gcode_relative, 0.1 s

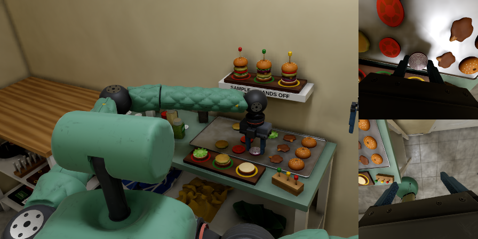R 548 -595 237, 0 0 -100, -26 -97 0, 110. L 721 -251 40, 0 0 -100, -38 -92 0, 47. Camera -365 -278 817, 83 24 -49, 21 -97 -12

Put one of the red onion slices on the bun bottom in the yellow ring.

T1 G91 G1 X-0.4 Y0.0 Z0.2
T2 G91 G1 X-17.6 Y5.1 Z4.5 A0.0 B0.0 C0.0 S43.7
